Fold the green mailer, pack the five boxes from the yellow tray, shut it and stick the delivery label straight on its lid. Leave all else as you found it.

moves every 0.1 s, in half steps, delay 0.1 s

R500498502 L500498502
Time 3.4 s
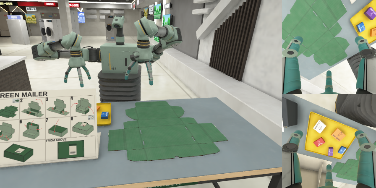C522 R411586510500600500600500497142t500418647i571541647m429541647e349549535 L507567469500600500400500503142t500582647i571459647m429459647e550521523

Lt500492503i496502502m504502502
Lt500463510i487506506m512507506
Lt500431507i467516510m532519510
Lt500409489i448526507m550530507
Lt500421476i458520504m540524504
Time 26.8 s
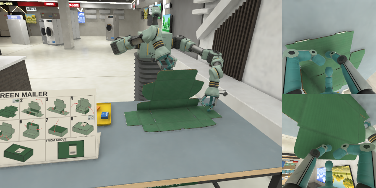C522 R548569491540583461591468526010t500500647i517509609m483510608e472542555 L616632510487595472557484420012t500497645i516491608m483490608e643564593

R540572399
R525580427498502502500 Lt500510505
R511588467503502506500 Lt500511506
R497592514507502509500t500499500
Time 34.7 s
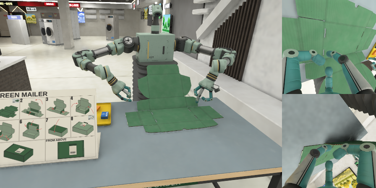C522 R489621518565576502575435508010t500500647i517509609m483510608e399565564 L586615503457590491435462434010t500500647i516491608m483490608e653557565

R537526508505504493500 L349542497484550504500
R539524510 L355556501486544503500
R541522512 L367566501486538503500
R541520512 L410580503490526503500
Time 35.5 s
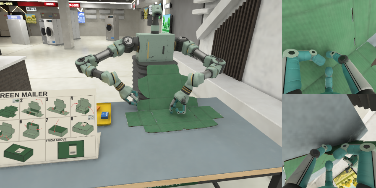C522 R501627518568573504573432504010t500500647i517509609m483510608e406574558 L554632502452588496418454465010t500499645i516491608m483490608e633570551

R537448432502482496500
R554448436495464494500 Lt500501502
R567452447487444495500
R569460467476432500500
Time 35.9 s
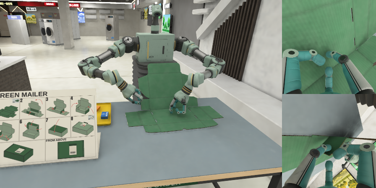C522 R508619507568572515569430518010t500499647i517509609m483510608e416575545 L554632502452587496418453466011t500498645i516491608m483490608e633570551

R563470484465428508500 Lt500503503
R556480496459426510500t500502499
R551486503457426510500
R549492505461424508500 Lt500503503
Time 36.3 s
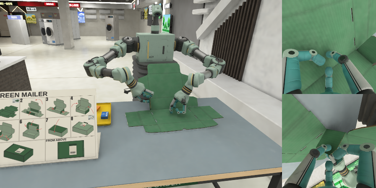C522 R518615506555579526555442560010t500500647i517509609m483510608e429571532 L554632502452587496418453466011t500499645i516491608m483490608e633570551

R547496507465422508500t500502499 Lt500504503
R545500509469420507500 Lt500504504
R546504513473418507500 L504528504
R548510519475418507500
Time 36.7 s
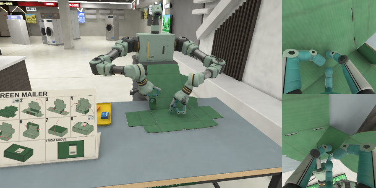C522 R525615508538587532521458589010t500501646i517509609m483510608e442565523 L554632502452587496418453466011t500499646i516491608m483490608e633570551

R546512519474422505500 Lt500505504
R518500500480444500500
R487486469486468497500t500499501 Lt500506503
R476488424488492497500 Lt500506503
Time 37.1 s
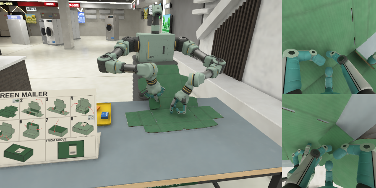C522 R529616508525591532487470595010t500501646i517509609m483510608e451560519 L555632502451587496419453466010t500499647i516491608m483490608e634570552

R486500387484506498500
R510514362478514498500t500499500
R529522354474516499500
R550524354470518497500
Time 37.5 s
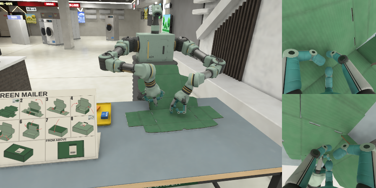C522 R529617487528594521491481598010t500500647i517509609m483510608e457558516 L554632502452587496419453466010t500499646i516491608m483490608e634570552

R560526357469520495500
R569528368479536492500
R570532382493552487500
R567534409506568483500
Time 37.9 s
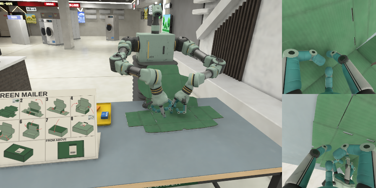C522 R540622463533594504509493599010t500500647i517509609m483510608e475560514 L555632502452587496419453466010t500500646i516491608m483490608e634570552

R561534431516576480500 Lt500506504
R557532448518584476500
R554530458515582474500
R537522472510560481500
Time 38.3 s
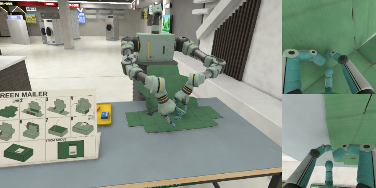C522 R551627452545589495550480584010t500500647i517509609m483510608e489565516 L555632502451587496419453466010t500500647i516491608m483490608e634570552

R519512486505532489500
hold
hold
R498500500
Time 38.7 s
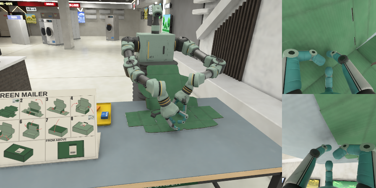C522 R554629450547587490560476576010t500500647i517509609m483510608e491567516 L555632502451587496419453466010t500500647i516491608m483490608e634570552

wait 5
R496500500
R496500498
hold
R498500500
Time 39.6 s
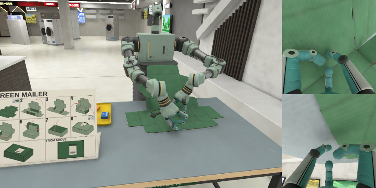C522 R553629450547587490560476576010t500500647i517509609m483510608e491567516 L555632502451587496419453466010t500500647i516491608m483490608e634570552

hold
hold
R498518504498502500500
R499532508
R497536512500500500500
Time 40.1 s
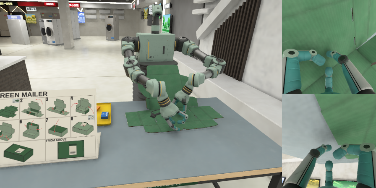C522 R554630450547587489561476576010t500500647i517509609m483510608e490569517 L555632502451587496419453466010t500500647i516491608m483490608e634570552

R495522515502498500500
R496510517506496501500
R494506521508496501500 Lt500505503
R494506521508496501500
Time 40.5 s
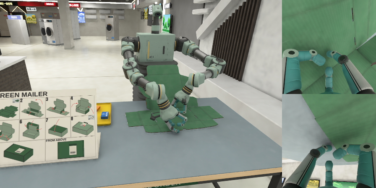C522 R553634452547588491560476576011t500502645i517509609m483510608e490570517 L555632502451587496419453466010t500500647i516491608m483490608e634570552

R494504519508496501500t500497502
R494504517
R494506519506498501500t500497502
hold
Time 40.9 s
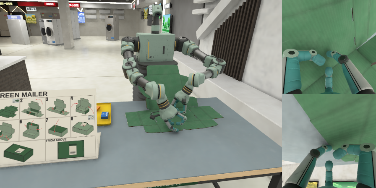C522 R553633455547588495558473577010t500499647i517509609m483510608e488570517 L555632502451587496419453466010t500500647i516491608m483490608e634570552

Lt500504503
R493512513t500502500
Rt500503499
hold
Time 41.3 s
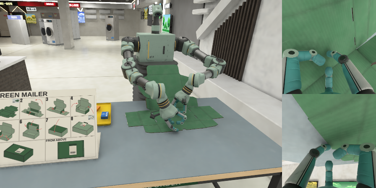C522 R553632455548588495558473577012t500497649i517509609m483510608e487570517 L555632502451587496419453466010t500500646i516491608m483490608e634570552

Rt500504498 Lt500504503
R493512511
R493506509t500505497
R493502509 Lt500503503
R493496509t500506497
R493490511t500507496
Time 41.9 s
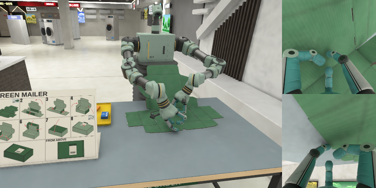C522 R553632455547588495558473577012t500497649i517509609m483510608e487570517 L555632502451587496419453466010t500500646i516491608m483490608e634570552

R493484511
R491478511t500509495
R491472513t500510494
R492468517t500511493
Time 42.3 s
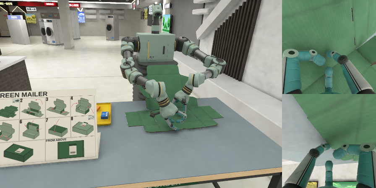C522 R553630456547588495558473577013t500495649i517509609m483510608e485568516 L554632502451587496419453466010t500499647i516491608m483490608e634570552

R492464521t500512493 Lt500504502
R493462527t500513492
R491462531t500514492
R491472531t500515491
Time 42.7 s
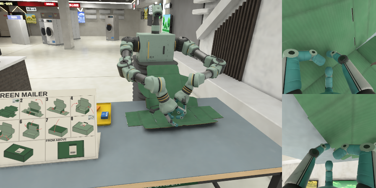C522 R552623458547588494559473577013t500495649i517509609m483510608e479566515 L554632502451587497419453466010t500500646i516491608m483490608e634570552

R494486525t500515491
R498498518t500514491
hold
Lt500503503
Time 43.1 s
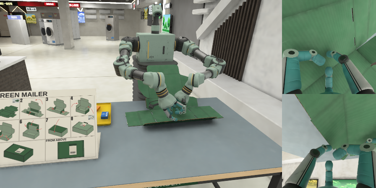C522 R551620459547588494559473576011t500502645i517509609m483510608e476565515 L554632502451587496419453466010t500500646i516491608m483490608e634570552

R503508512504498502500
Rt500497502
Rt500491506
Rt500490507
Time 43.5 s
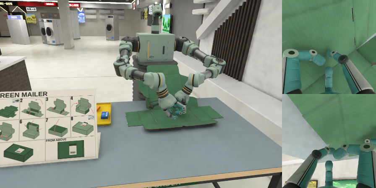C522 R551621461547588496558473576015t500508641i517509609m483510608e477565515 L554632502451587496419453466010t500500646i516491608m483490608e634570552

hold
hold
R500498498
hold
hold
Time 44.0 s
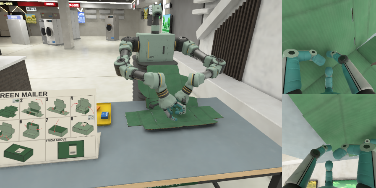C522 R551621461546588496558472576010t500501647i517509609m483510608e477565515 L554632502451587496419453466010t500500646i516491608m483490608e634570552

hold
R496490476485474514500
R489484453471448527500 L504524502504496496500
R482494440460428540500 L502506504508488497500
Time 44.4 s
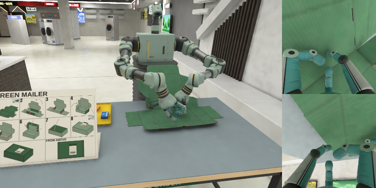C522 R551620459544590496554478581010t500500647i517509609m483510608e482562514 L554632502451587496419453466010t500499646i516491608m483490608e634570552

R472518445458426544500 L503486506516474498500
R465546457460432542500 L501482508526450499500
R463562470463444536500 L497484512536430500500t500501501
R469560487474464523500 L495488515540416500500t500498499
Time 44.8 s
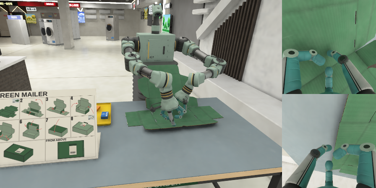C522 R546625449524596488517508598010t500500647i517509609m483510608e493559515 L555631502453588497426458447011t500502649i516491608m483490608e634570552

R476550500485482512500 L496494517542414502500t500498498
R486528505 L495498515540416502500t500498498
L497506512536424502500
R498502504 L499520508526448501500
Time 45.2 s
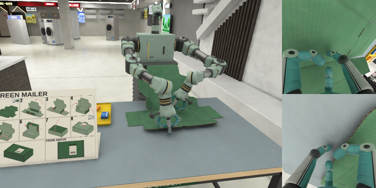C522 R542633447518597482504517598010t500501647i517509609m483510608e492562516 L554631505454589495463476410010t500500647i516491608m483490608e635572553

Rt500499500 L500532504
Ri499500499 L498528502
hold
hold
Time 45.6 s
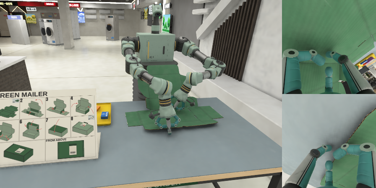C522 R542633447518597482504518598010t500500646i517509608m483510608e493562516 L554632505454588494480482404011t500498644i516491608m483490608e634574554

hold
R494500521506500501500 Lt500503503
R492496537510500503500t500499501
R489486547512500503500 Lt500504504
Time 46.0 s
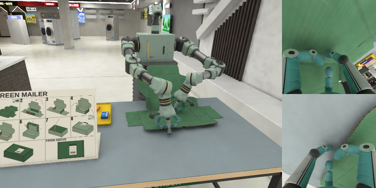C522 R542633450517597484504515599009t500500647i516509608m483510608e491562515 L554632504454588494480482404012t500497644i516491608m483490608e634574554

R489472551510498503500 Lt500505504
R489450551t500501500 Lt500507505
R488438556
R486436564t500504498 Lt500508505
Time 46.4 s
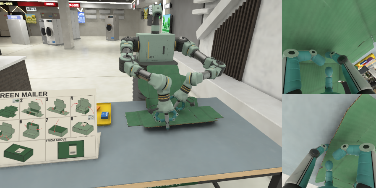C522 R540626458516598488503512599012t500496649i516509608m483510608e480558514 L554632504454588494480483404012t500496645i516491608m483490608e634574554

R485446574 Lt500509506
R484464584t500507496 L503524508t500510506
R483482588t500508496e438502506 Lt500511506
R485502586t500509495e450514507 Lt500511506
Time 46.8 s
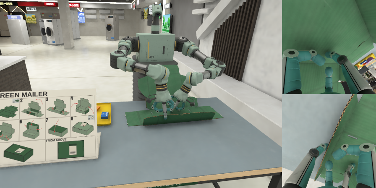C522 R538619470516598488503512599012t500495649i516509608m483510608e468553514 L554632505454588494480483404012t500497645i516491608m483490608e634574554

R486516578t500510495 Lt500512506
R488526562t500509495 Lt500512507
R492524541t500509495 Lt500513507
R500504504
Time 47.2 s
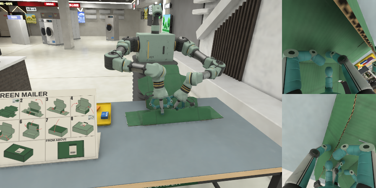C522 R535622481516598488503512599010t500499647i516509608m483510608e461556515 L554632505454588494480483404012t500497645i516491608m483490608e634574554

R509484467 Lt500514507
R515476430
R517484408 Lt500515508
R508502403500500498500t500502499
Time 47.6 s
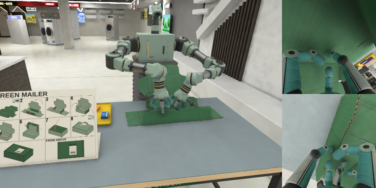C522 R537620472516598489503511599013t500505643i516509608m483510608e467554514 L554632505454588494480483404011t500498645i516491608m483490608e634574554

R489518411499500494500t500500501 Lt500516508
R451516433499498486500t500499501
R417506452498496480500t500495503
R394496465498494476500t500495502 Lt500517507
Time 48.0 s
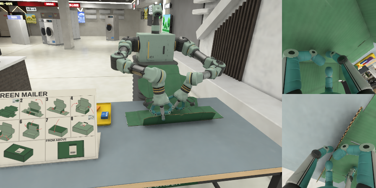C522 R531622460522597489502511599012t500504645i516509608m483510608e467557514 L554632505453588494480483404011t500498646i516491608m483490608e634574554

R393494473498494476500t500496502 Lt500517508
R424494484t500498501 Lt500518508
R461496492499498492500
Lt500518508
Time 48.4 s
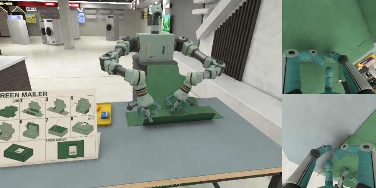C522 R517621456533594489501511599009t500500647i516509608m483510608e455559517 L554632505454589494480483404011t500498646i516491608m483490608e635574554

hold
Lt500519508
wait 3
R502498502
hold
hold
